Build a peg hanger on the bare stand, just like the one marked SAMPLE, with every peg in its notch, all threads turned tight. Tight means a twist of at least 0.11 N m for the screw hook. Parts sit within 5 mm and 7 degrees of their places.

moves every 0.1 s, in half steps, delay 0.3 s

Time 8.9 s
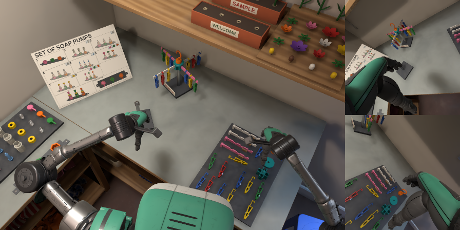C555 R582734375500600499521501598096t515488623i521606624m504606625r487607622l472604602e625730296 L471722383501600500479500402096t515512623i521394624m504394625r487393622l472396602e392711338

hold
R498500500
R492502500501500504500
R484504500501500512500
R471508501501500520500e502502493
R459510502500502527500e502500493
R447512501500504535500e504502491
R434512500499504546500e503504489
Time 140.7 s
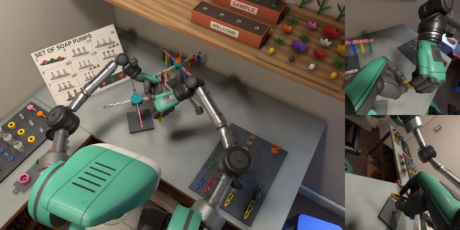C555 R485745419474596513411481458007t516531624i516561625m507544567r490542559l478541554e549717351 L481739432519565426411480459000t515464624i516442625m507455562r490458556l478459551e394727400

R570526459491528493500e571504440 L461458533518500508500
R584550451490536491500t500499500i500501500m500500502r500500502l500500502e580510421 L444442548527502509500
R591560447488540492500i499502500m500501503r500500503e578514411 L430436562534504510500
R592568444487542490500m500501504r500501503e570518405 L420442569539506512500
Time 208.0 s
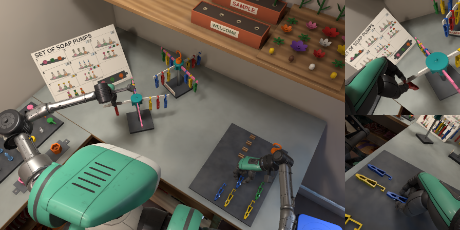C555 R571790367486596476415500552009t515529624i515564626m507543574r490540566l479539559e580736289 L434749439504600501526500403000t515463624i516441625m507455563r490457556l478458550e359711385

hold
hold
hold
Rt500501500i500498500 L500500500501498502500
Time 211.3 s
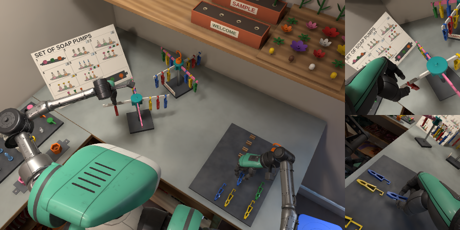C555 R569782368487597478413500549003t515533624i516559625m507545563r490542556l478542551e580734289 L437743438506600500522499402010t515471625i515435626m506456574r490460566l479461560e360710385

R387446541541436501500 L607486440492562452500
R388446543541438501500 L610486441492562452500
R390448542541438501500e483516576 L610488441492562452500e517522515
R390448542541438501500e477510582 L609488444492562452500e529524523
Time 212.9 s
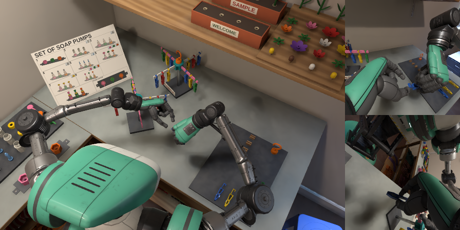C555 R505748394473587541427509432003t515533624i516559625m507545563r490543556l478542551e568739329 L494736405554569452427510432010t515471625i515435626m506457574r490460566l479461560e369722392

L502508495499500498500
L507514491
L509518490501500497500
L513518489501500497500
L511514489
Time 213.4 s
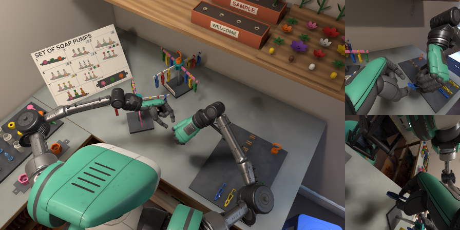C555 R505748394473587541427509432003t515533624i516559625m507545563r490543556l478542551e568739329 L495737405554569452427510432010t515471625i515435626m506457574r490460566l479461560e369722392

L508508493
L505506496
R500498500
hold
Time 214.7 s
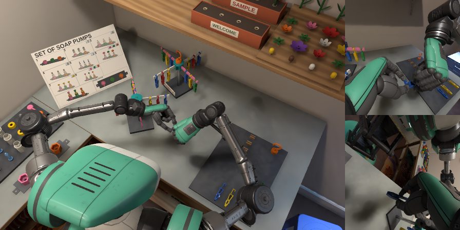C555 R505748394473587541427509432003t515533624i516559625m507545563r490543556l478542551e568739329 L497742402555568453428511432002t515466625i516441626m506457574r490460566l479461560e370724392

Lt501488495i502513495m500500497r500500497
Lm500500497l501500497
Lt501488496m500500497r500500497
Lm500500497r500500497l501499497
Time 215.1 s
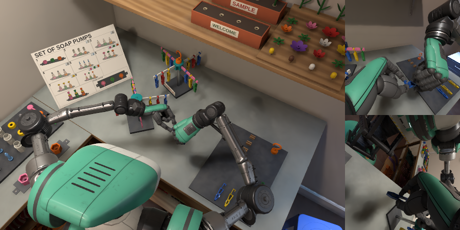C555 R505748394473587541427509432003t515533624i516559625m507545563r490543556l478542551e568739329 L497742402555568453428511432000t515465625i516442626m506457574r490460566l479461559e370724392

Lm500500497
Lm500500497r500500497l500500498
Rt501506498i501495498 Lm500500497l500500498
Rt499500500i500499500 Lm500500497r500499497l500500498
Rt500499500i500501500
Rt500498500i500501500 Li502513495m500500497r499499498l500499498
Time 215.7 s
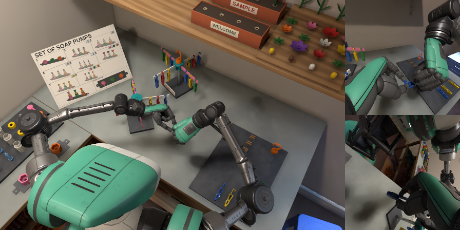C555 R505748394473587541427509432003t515533624i516559625m507545563r490543556l478542551e568739329 L497742402555568453428511432000t515464624i516442626m506456568r490460560l479460554e370724392

Rt501498500i500502500
Rt500497500i499502500
Rt500498500 Li502512496m500499498r500499499l500499499
Ri500501500
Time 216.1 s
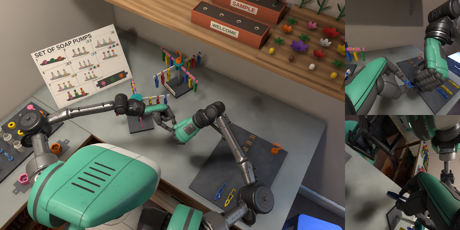C555 R505748394473587541427509432006t515532624i516561626m507545563r490543556l478542551e568739329 L497742402555568453428511432000t515464624i516443626m506456565r490459557l479459552e370724392

Ri500501500m500500502r500499502l500499501
Rm500498504r500499504
R501496497m499499507l501498505
R502490495m499500504r500499507l501499504
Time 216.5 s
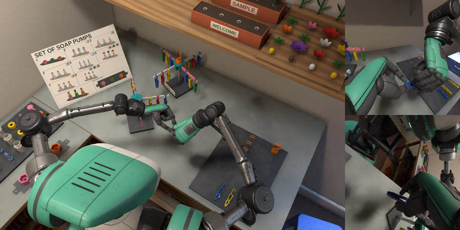C555 R505748394473587541427509432009t515529624i515563626m507545563r490543556l478542551e568739329 L497742402555568453428511432000t515464624i516443626m506455562r490458556l478458551e370724392

R507482486498502501500m500500503
R515474477496506501500m500500502l501499503 L497496499501498502500
R524488463488518507500r500500502l501499503e528496457 L480482504499492509500
R534522445477536513500m500500502e540508417 L454460510499480520500e473456487
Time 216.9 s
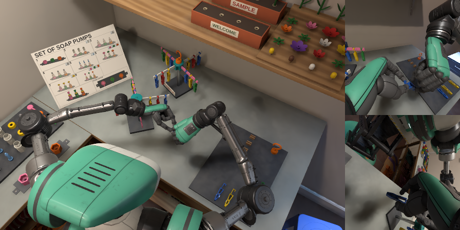C555 R506747394473587541427509432009t515529624i515564626m506543569r490541561l478540555e568739329 L497742402555568453428511432000t515464624i516443626m506455562r490458556l478458551e370724392

R542554434464552519500m500500502l500500502e545516385 L426442519498468533500
R550566431457560517500m500500502e540506372 L403430526500460543500
R556568435450562516500m500500502 L388434532500452548500
R560566440446562511500m500500502 L379446535501448551500
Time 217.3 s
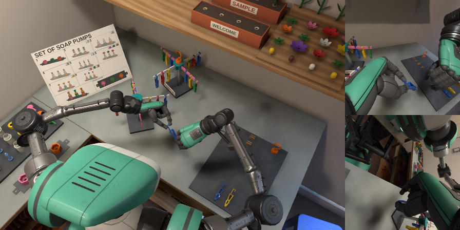C555 R511748385475590535416497446009t515529624i515564626m506543571r490541566l479539558e573738320 L491737404553573457433505425000t515464624i516443626m506455562r490458556l478458551e368720391

R564562444445558507500m500501502 L376468541502446553500
R567556447441556504500 L376488545504448552500
R571552450440554500500 L377512547507448549500e484482483
R572548454436552497500 L381534547510450546500e483492483
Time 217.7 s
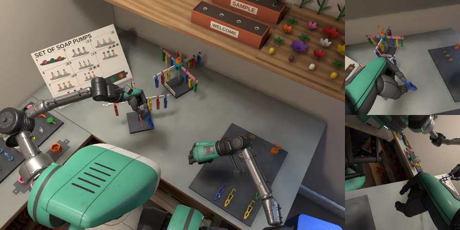C555 R523762371477596513403478492009t515529624i515564626m507543573r490541566l479539559e580737295 L468726412538588473464487408000t515464624i516443626m506455562r490458556l478458551e361709386

R572546460438548497500 L389554546510452541500e483502485
R572546465440544496500 L400570546508458538500
R558548473452532498500 L420574547507466529500
R535552484469520497500 L444568544506480521500
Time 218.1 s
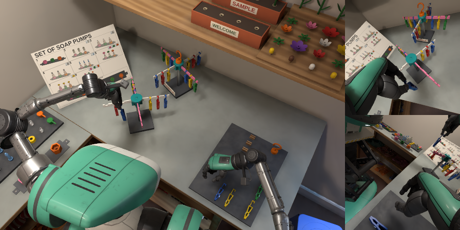C555 R537772360475595480409484538009t515529624i515564626m507544574r490541566l479539559e581730282 L443729422515598487503487401000t515464624i516443626m506455562r490458556l478458551e358705382

R514546492487508499500 L468552534504490511500
R504532499 L485532523
R500518500 L494514511
hold
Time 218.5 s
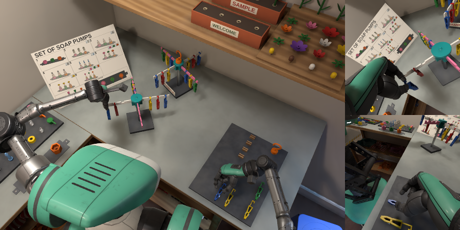C555 R547782354470586458419500558009t515529624i515564626m507544574r490541566l479539559e581730280 L428743431500600493525494403000t515464624i516443626m506455562r490458556l478458551e355708380

L500502500
hold
hold
hold
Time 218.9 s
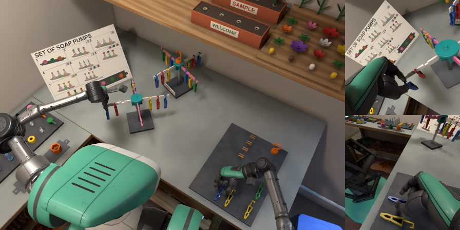C555 R547786354470586458419500558009t515529624i515564626m507544574r490541566l479539559e580732281 L426746433499600494525494403000t515464624i516443626m506455562r490458556l478458551e354710380

R500504500 L499498503502500499500
R500510500 L499500507503500497500
R500518500 L496502512504502494500
R500522500 L493502516506502493500
R500522500 L495504515504502494500
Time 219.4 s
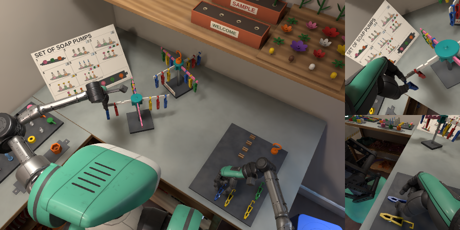C555 R547786354470586458419500558009t515529624i515564626m507544574r490541566l479539559e580732281 L426746433499600494525495403000t515464624i516443626m506455562r490458556l478458551e354710380

R502518499 L497508510503500497500
R502512499 L496508512
L497506514
L496504512
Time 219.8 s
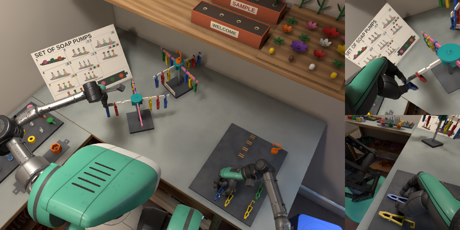C555 R547790354470586458418500558009t515529624i515564626m507544574r490541566l479539559e580733281 L426747436503600497524497403000t515464624i516443626m506455562r490458556l478458551e352711379

L497502508
Rt499500500
hold
L500500500
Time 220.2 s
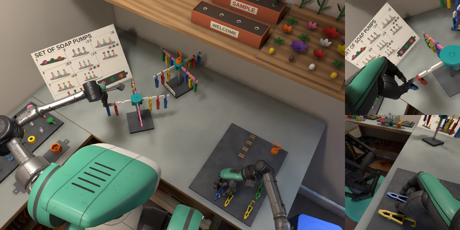C555 R548791354470586458419500558009t516529624i515564626m507544574r490541566l479539559e580734281 L425749439503600498524497403000t515464624i516443626m506455562r490458556l478458551e352712379

hold
hold
hold
Rt499505500i500494500 L500502500499500498500
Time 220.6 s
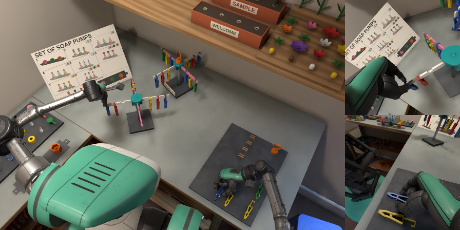C555 R548791354470586458418500558009t515529624i515564626m507544574r490541566l479539559e580734281 L425749439503600498524497403000t515464624i516443626m506455562r490458556l478458551e352712379

L500504500499498496500
Rt500505500i501493500 L499508498
Rt500501499i501497499 L499510496
Rt500505498i501493497m500500499 L500510496
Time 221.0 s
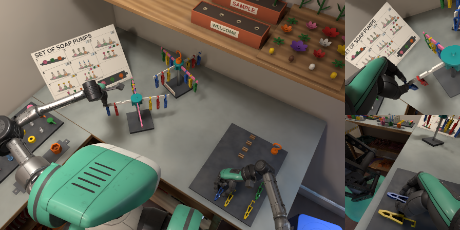C555 R548791354470586458419500558006t515531624i515561626m507544574r490541566l479539559e580734281 L425749439504600498525497403000t515464624i516443626m506455562r490458556l478458551e352712379

Rt500510497i501490496m500500497r500500497l501501498 L502506495502498499500
Rt500509498i501492498
Rt500506499i500496499m500500497r500500497l501500497 L499500498500500500500
Ri501495499m500500497r500500497l500500498
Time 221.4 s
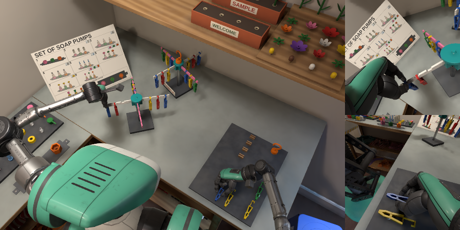C555 R548791354471586458419500558004t515532624i516558625m507544574r490541566l479539559e580734281 L425751439505600498525496403000t515464624i516443626m506455562r490458556l478458551e352713378

Rm500500497l500500498 L500498500
Rm500500497r500501497l500501498
hold
Lt501492498i501508497r500499500
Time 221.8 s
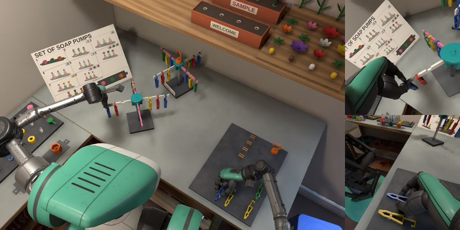C555 R548791354470586458419500558004t515532624i516559626m507544570r490541562l479539556e580734281 L425751438505600498526497403000t515464624i516443626m506455562r490458556l478458551e352713378

Lt500498500i500502500r500499500
Lt500501500i500499500r500501500
Lt500501500i500498500r500501500
Lt500502499i500498499
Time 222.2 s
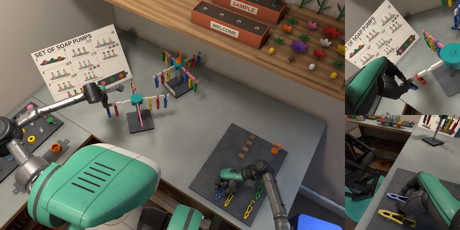C555 R548791354470586458418500558004t515532624i516559626m507544568r490542560l479540554e580734281 L425751438505600498526497403001t515465624i516443626m506455562r490458556l478458551e352713378

Lt500502500i499498500
Lt500505500i499494500m500500502r500501502l500501501
Lt500504500i499495500m500501507r500501506l501503503
Lm500501505l501502505
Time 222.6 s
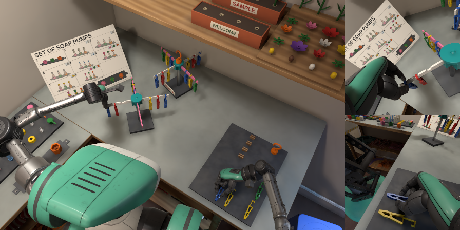C555 R548791354470586458418500558004t515532624i516559626m507544568r490542560l479540554e580734281 L425751438505600498526497403004t514467624i516440625m506455562r490458556l478458551e352713378

Li500499500m500501507l500501503
L500498500t501500500m500500505r500500502l500500502
R500496500 L500492500i500501500m500500505r500500502l500500502
R500486500 L500480500
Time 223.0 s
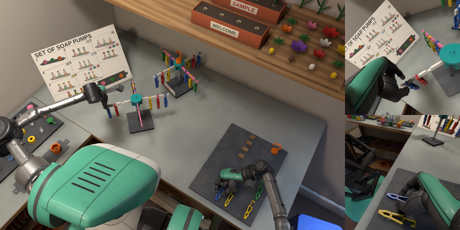C555 R548791354470586458418500558004t515532624i516559626m507544568r490542560l479540554e580734281 L425751438505600498526497403010t514471624i515435626m506456568r490459562l479461555e352713378

R498466501 L501462497m500500502r500500502
R496450506502498495500 L512452497497496497500r500500502l500500502
R489440522507492486500t502506498m500500499 L535458497488488492500e536474531
R479440545516484476500e503504533 L565472496478480487500e557470546
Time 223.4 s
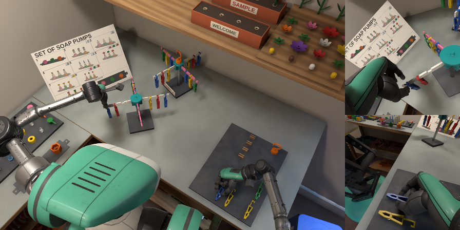C555 R548790354470586458418500558004t515532624i516559626m507544568r490542560l479540554e580733281 L425749438505600498526497403010t515471624i515435626m507457573r490459564l478461557e352712378

R465450574528472461500e501520566 L590490494470472484500r500500501l501500501e579472557
R454460596538464448500e494528593 L607498494464466480500
R446468603542460442500t500506499e487530608 L613506492461464477500
R443468600544460442500i501493498m500500499l500500499e480518611 L615504491463464476500
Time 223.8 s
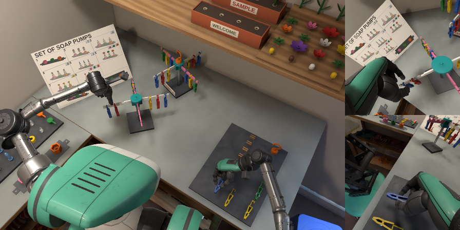C555 R545778360484592464415506552004t516532624i516559626m507544567r490542560l479540554e581732284 L434741437513599488535485407010t515471624i515436626m507457574r490459565l478461559e358708384

R442470596543460440500t500508498i501492497m500500498r500501499l500501499e474510607 L614506489463464476500
R440470593545460439500t501509498i501491497r500501498l500501498 L614504489463464476500
R439470589545460441500t501511497i501490497m500500497r500501498 L613506487463464476500
R439472585544460442500t501512496i502489496m500501498r500501498l500501498 L613508487464464475500
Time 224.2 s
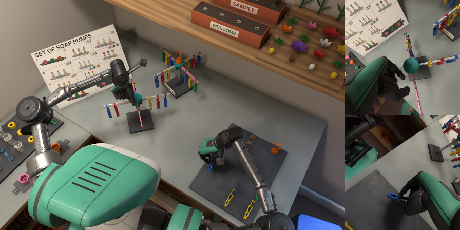C555 R536772382529595493410530531004t516532624i516559626m507544567r490542559l478540554e578738304 L458742435533589469551455427010t515471624i515436626m507457574r490459566l479461559e377705394

R438472583545460441500m500501498 L611508486465464477500
R439474578545460441500i502488496r500500498 L602510485468468478500
R438474572544462442500t501511497 L581516483479478485500
R445476561538466448500 L556518484487488490500
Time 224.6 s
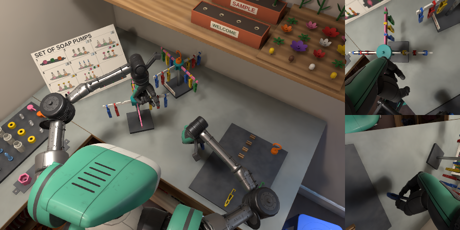C555 R526765402562572532421558521003t516533624i516559626m507545564r490543557l478542552e571737324 L483743432556572459557431456010t515471624i515436626m507457574r490459566l479461559e395707400

R461484542526476464500 L532514487
R479494523516486481500 L514508492499498498500
R492500507508492493500t501510497i502489496 L505504496
R498500501501496497500t500507498i501493498
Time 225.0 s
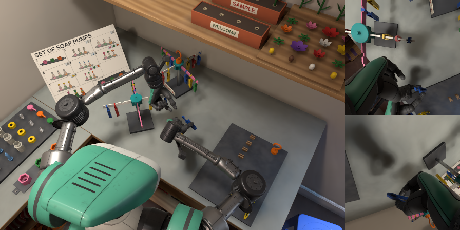C555 R514758417570532564442578523004t516533624i516558626m507545563r490543556l478542551e562735337 L498746429568560457555420476010t515471624i515436626m507457574r490459566l479461559e407712401

Rt500505499i501495499m500499501r499500501l501499501
Rm500499502r500500502l501499502
Rm500499503r500499503
hold
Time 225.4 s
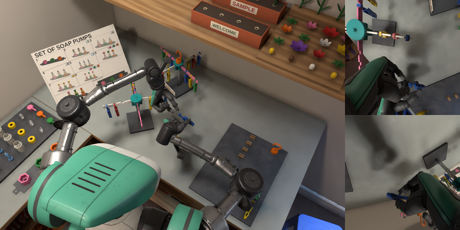C555 R513757419568525568446581524004t516533624i516559626m507545563r490543556l478542551e561734339 L499747428568560458555420476010t515471624i515436626m507457574r490459566l479461559e408712401

R502500499
R502502499
hold
hold
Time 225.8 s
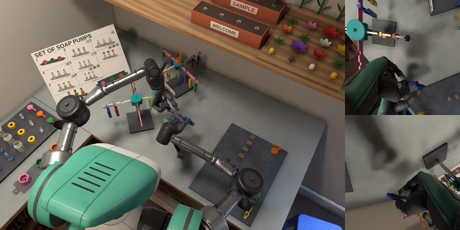C555 R513757419568526568446581524004t516533624i516559626m507544566r490542559l479541553e561734339 L499747428568560458555420475010t515471624i515436626m507457574r490459566l479461559e408712401

hold
L504502499
L507506497501502497500e500498500
L515514494500504496500e504500500
L516516491500504496500
L518516491
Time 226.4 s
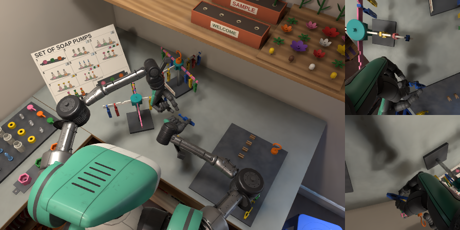C555 R513758419568526568446581524004t516533624i516559626m507544566r490542559l479541553e561735339 L499747428568560458555420475010t515471624i515436626m507457574r490459566l479461559e408712401

L514512492500502500500
L510508494
L507506495
L505502496
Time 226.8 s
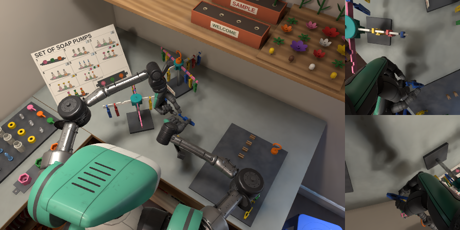C555 R513758419568526568446581524004t516533624i516559626m507544566r490542559l479541553e561735339 L503750426568558456553419474010t515471624i515436626m507457574r490459566l479461559e409713401

hold
hold
hold
Lt500495500i501506500
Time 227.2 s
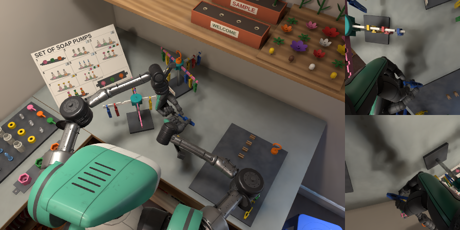C555 R513758419568526568446581524004t516533624i516559626m507544566r490542559l479541553e561735339 L504751425568559456553419474010t515471624i515436626m507457574r490459566l479461559e410714401

hold
Li501506500
Lt500496500i501506500
Lt500496500i501506500
Lt500498500i500503499
